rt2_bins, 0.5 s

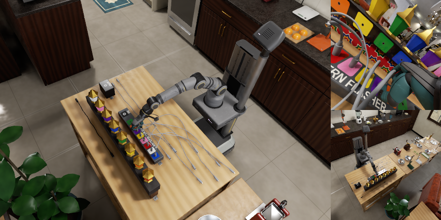R 700 -37 54, 12 6 -99, 99 -12 11, 2, tips 15 28 90, 15 48 92, 5 37 53. Base. Camera 1118 746 1444, -38 -47 -80, -82 57 5

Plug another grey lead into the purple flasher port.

0 128 126 131 128 127 128 254 126 113 136 125 142 137 128 128 128 128 128 128
